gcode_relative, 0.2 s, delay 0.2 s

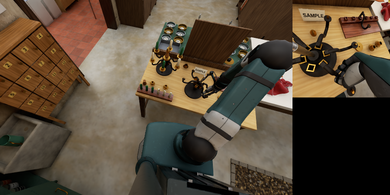R 475 -182 99, -22 56 -80, 30 -74 -60, 6, tips 15 34 124, 24 55 125, 6 56 125. Base. Camera 1 183 886, 43 8 -90, 17 -98 0

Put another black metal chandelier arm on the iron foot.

G91 G1 X-10.1 Y12.0 Z13.9 A0.3 B0.1 C-9.4 S0.0
M100 (thumb) 0.1 3.9 -1.4
M100 (index) -0.1 -2.4 -0.8
M100 (middle) 0.4 -2.6 -1.3
